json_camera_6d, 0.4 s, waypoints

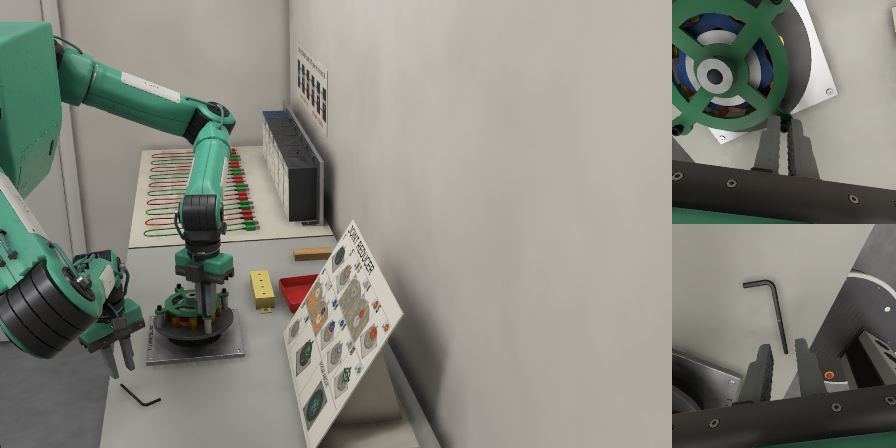R -403 269 1432, 8 89 45, -74 36 -57, 22. L -265 172 1563, -1 93 37, 91 16 -38, 9. Base. Camera 843, 1 -93 -37
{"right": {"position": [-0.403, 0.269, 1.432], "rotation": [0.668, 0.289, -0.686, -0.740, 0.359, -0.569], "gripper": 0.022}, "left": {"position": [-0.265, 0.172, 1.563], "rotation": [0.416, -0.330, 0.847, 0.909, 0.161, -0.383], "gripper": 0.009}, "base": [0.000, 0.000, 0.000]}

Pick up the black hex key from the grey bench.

{"right": {"position": [-0.403, 0.269, 1.432], "rotation": [0.668, 0.288, -0.687, -0.740, 0.359, -0.569], "gripper": 0.022}, "left": {"position": [-0.265, 0.175, 1.564], "rotation": [0.416, -0.330, 0.847, 0.909, 0.161, -0.384], "gripper": 0.000}, "base": [0.000, 0.000, 0.000]}
